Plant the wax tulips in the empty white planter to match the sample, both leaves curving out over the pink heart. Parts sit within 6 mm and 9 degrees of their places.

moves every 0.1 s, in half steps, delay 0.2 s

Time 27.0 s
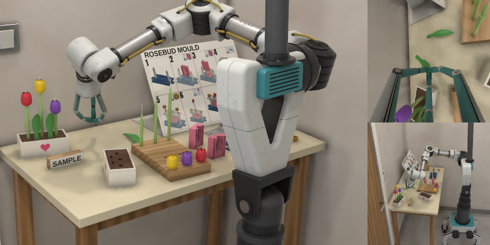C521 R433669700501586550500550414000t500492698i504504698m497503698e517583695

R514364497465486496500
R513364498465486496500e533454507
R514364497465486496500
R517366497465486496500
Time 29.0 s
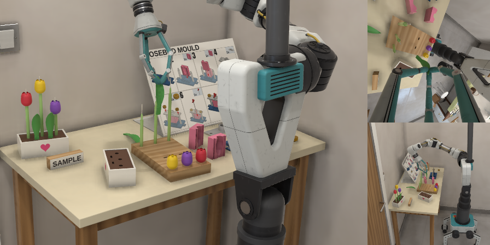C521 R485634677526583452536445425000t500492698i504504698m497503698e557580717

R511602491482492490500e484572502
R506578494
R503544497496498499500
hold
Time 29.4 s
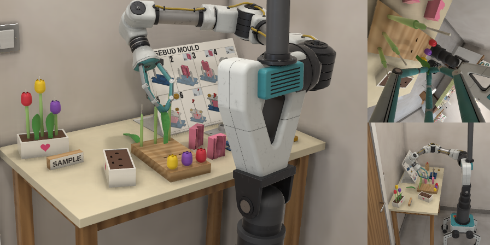C521 R488654676537571440535430438000t500492698i504504698m497503698e553595718

R500504497
hold
hold
hold
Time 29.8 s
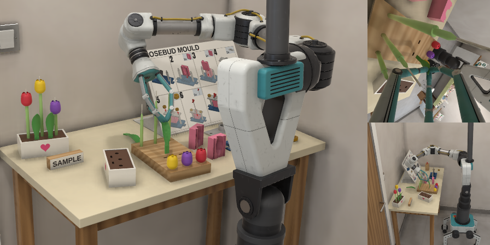C521 R489660675538570439535428440000t500492698i504504698m497503698e553599718

hold
R496502501504494501500
R492504506506490503500
R493506504506490503500
R496504501
R501506499
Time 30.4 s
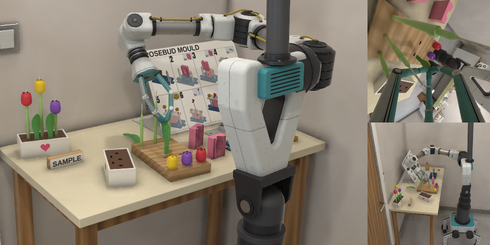C521 R488660676539571441537430440000t500492698i504504698m497503698e551599718

R500506497
R500506497
R500506497
R500508497
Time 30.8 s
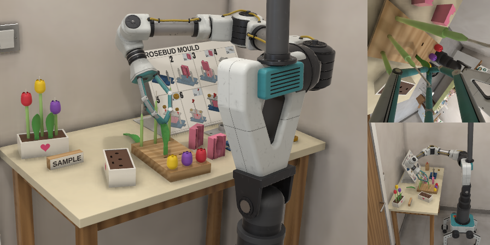C521 R488662677540572443539431440000t500492698i504504698m497503698e550599718

R500508497
R500506497
hold
Rt500518493
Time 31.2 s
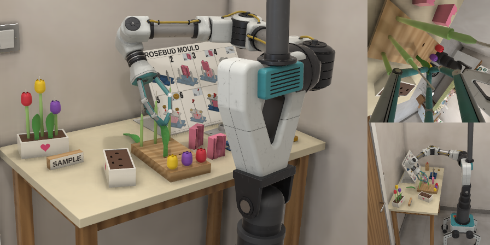C521 R488663677540572443539431440000t500492698i504504698m497503698e550600718

hold
hold
R500514497
R500524497
R501526496i477485488
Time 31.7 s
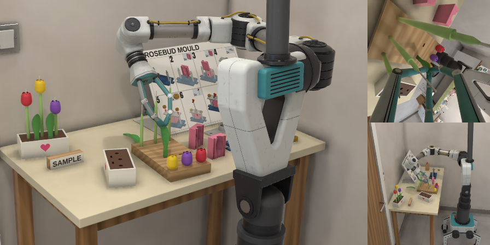C521 R488664677540572443539431440000t500492698i504504698m497503697e550601718

Rt500515494
Rt500516493
hold
hold
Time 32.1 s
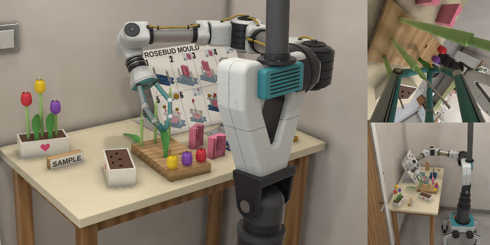C521 R488668677540572443539431440000t500494697i505505699m497504698e550603718

hold
Rt500508497i488492495m510493495
Rt500500501i500500501m500500501
Rt500499500i501500500m499500500
Rt500499499i501500499m499500499
R500498497500502497500t500499499i501500499m498500499
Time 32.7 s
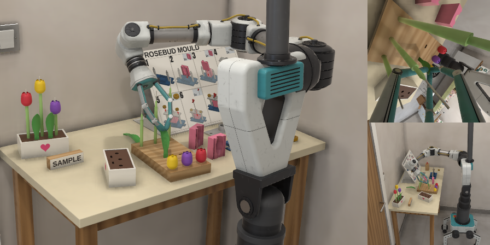C521 R488667677540572443539431440002t500492698i506506700m496505699e550603718

Rt500498500i501501500m498501500
Rt500490501i509504500m489505501
R500498497501502499500t500483501i514507500m483508501
Rt500487501i513506500m485506501
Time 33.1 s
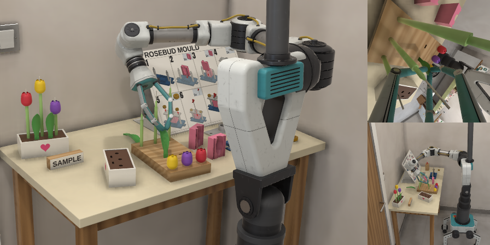C521 R488667677540572443538430439007t500489698i508507699m494506698e550603718

Rt500494501
hold
R500492497i501500500e496492499
R499466501499498501500e503480500
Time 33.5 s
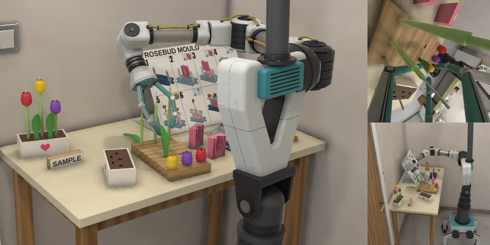C521 R488667677540572443537430439039t500474699i522514699m478513699e550603718

R499438504500496503500t500499500e503468500
R500424506506496506500e507460501
R504434504514498508500e518456504
R508474497533502515500e538460510
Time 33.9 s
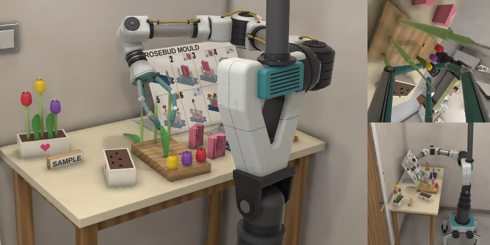C521 R488661678540572443539431439040t500473699i523514699m477513699e550600718

R513514487548504525500e550464512
R515540476555504532500e564472515
R517542466553502538500e565476514
R514534463541502535500
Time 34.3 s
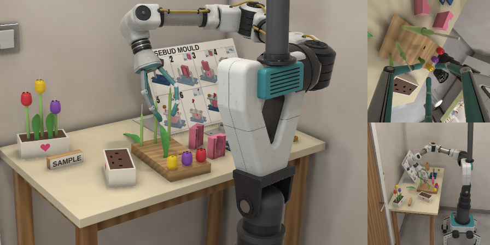C521 R489659678532586459544448427040t500473699i523514699m477513699e555592719

R511524466530500529500
R505512477516500518500
R503504486507500510500
hold
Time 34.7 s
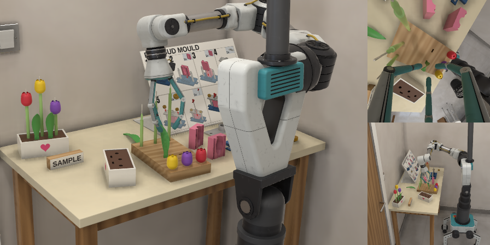C521 R490666675513597481551477417040t500473699i523514699m477513699e565589721

hold
hold
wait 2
R499516496t500499500i502501500m498501500
R499534496
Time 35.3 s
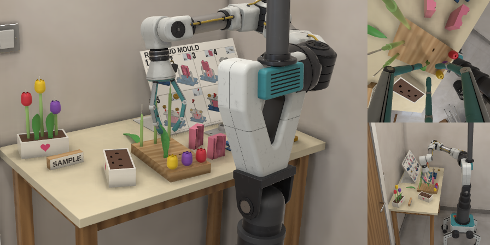C521 R490666674511598483552480417040t500473699i523514699m477513699e566589721

R500544494500502500500
R501542493
R503538491
R503534491
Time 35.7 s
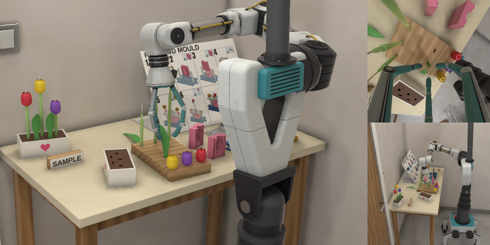C521 R490672674511598482551479417044t500472699i524515699m475514699e566591721

R503524494
R501512496
hold
hold
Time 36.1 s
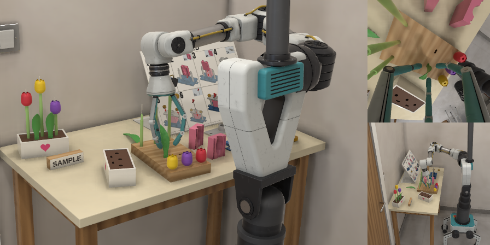C521 R490678673511598482551479416044t500472699i524515699m475514699e566595722

Rt500502500i498499500m502499500
Rt500505500i496497500m504498500
hold
Rt500504500i497498500m503498500
Rt500504500i496498500m503498500
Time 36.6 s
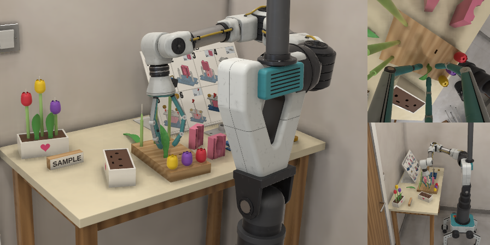C521 R490678673511598482551479416037t500476699i522513699m478513699e566595722

Rt500504500m503498500
Rt500504500i496498500m503498500
Rt500504500i497498500m503498500
Rt500504500i497498500m503498500
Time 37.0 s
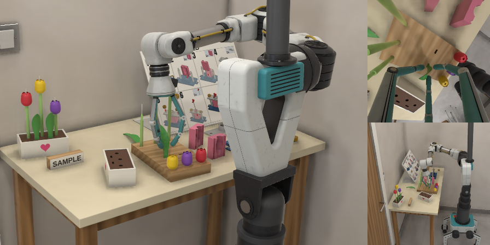C521 R490678673511598482551479416027t500481699i518510699m482510699e566595722

Rt500504500i497498500m503498500
Rt500504500i497498500m503498500
Rt500504500i496498500m503498500
Rt500504500i496498500m504498500
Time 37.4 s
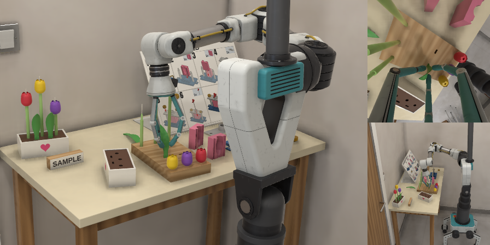C521 R490678673511598482551479416018t500486699i514508699m485508699e566595722

Rt500504500i501500500m499501500
Rt500504500
Rt500501500i498498500m502499500
Rt500505498i490493497m510494497
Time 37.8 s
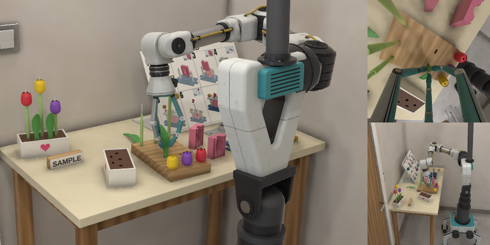C521 R490678673511598482551479416013t500491699i512508699m487508699e566595722

Rt500508496i487491495m513492495
R500496497t500509496m512492495
R500478497t500512495m513490494e501486499
R499460499t500514495i494493497m509489496e503472497
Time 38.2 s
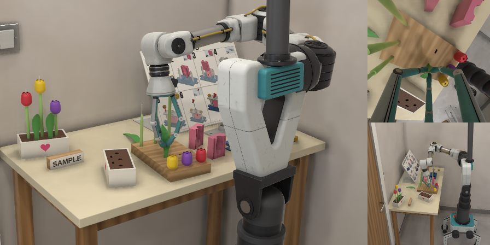C521 R490678673511598482551479416003t500492699i504504697m492507698e566595722

R499446499t500515494i492492496m509488495
R500448497t500513495i494492497m507489496
R500462500m507488496
Ri495492497m506488496
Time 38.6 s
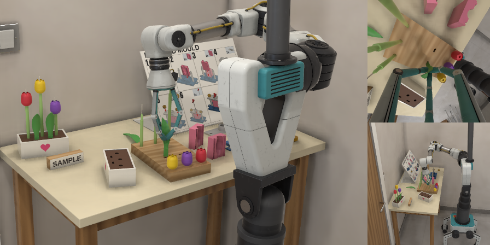C521 R490672673510598483551480416001t500493698i503504697m494505697e566592721

R500492497
Rt500514494i496491497
hold
hold
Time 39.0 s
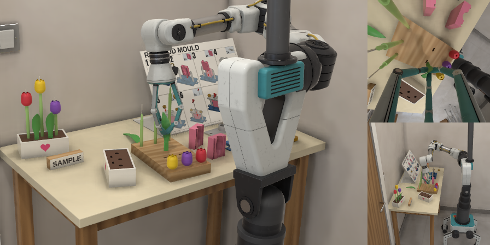C521 R490668673510598482551480416001t500493698i503504697m494504697e567590721

R489496492501488499500t500515494i497491498m506488496
R476494487501476499500
R457490478501458499500t500516494i498490498m505487496
R443488472501446501500
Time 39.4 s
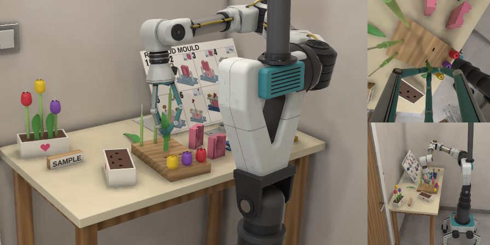C521 R489668673511598483554480418001t500493698i503504697m493504697e566589721

R435484467501434501500
R429482464503426503500t500517493i498489497m506487495e405494465
R426482461503422503500t500519492i496487496m509485494e405490460
R423482461503422503500t500521491i494485495m511484493
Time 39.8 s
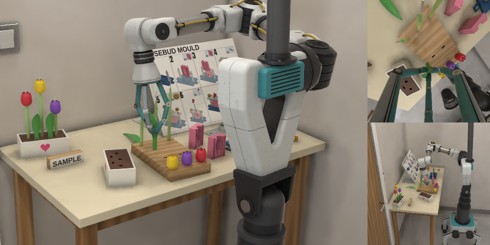C521 R480666669516598488577480440000t500492698i503503697m493504697e553589718

R423482461501422501500t500520491i494484494m512483492
R426482461501422501500t500519492
R428484462500422503500i495485495m511483493
R430484462500424503500e432500452
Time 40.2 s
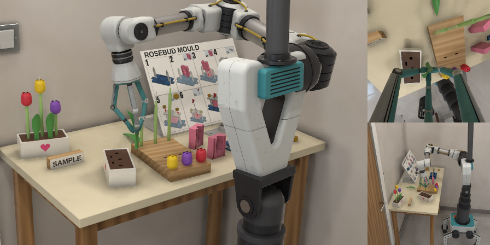C521 R467663663519598497596481481000t500492698i503502697m494503697e536588710

R439486468501432504500e446494458
R449490472501444504500i496485496m510484493
R466506480500462503500t500518493i499488498m507487495
R482524487500478500500t500515494i502491499m504490497
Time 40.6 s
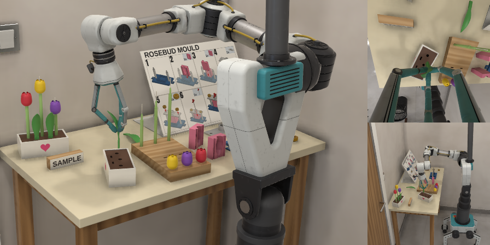C521 R455661658517598505596482523000t500492698i503502697m494502697e523588701

R491526494500490500500
Rt499517493
Rt499519492
hold
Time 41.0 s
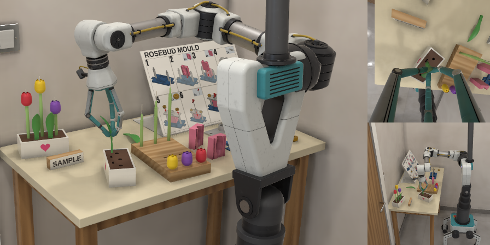C521 R452664656516598507592483536000t500491698i503502697m493502697e519590698

Rt499517493
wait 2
R497504497501496499500
R494510497501492496500
R494510497
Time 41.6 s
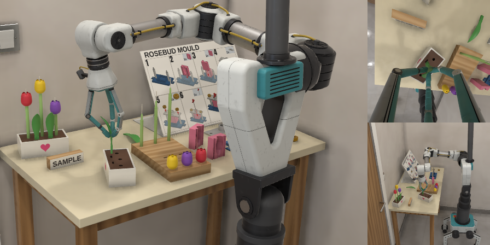C521 R452665656515599507592483536000t500492698i503502697m493503697e519590698

R496508499
R500506497
R500508497
R500508497
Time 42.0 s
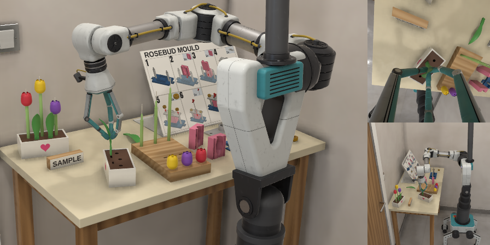C521 R451666657517598508590481539000t500492698i503502697m493503697e518591697

R500508497
R500508497
R500508497
R500506497
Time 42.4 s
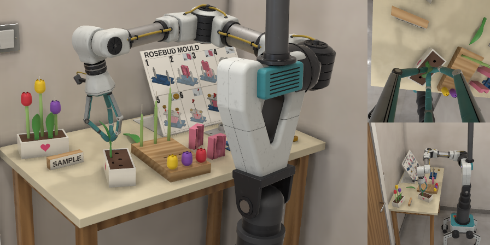C521 R451668657517598508590481539000t500492698i503502697m493503697e518592697

hold
hold
hold
R500512497
R500524497
